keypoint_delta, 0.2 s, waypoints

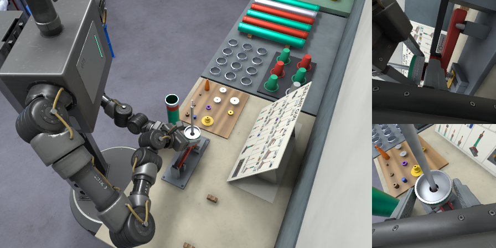R -5 993 654, 65 57 50, 61 0 -79, 72. L -47 1029 641, 89 0 -46, 0 100 0, 0. Base. Camera 1109, -2 82 58, 100 2 0

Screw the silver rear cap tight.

R521500481445499520480499556 L500500500501500499501500499 B500500500
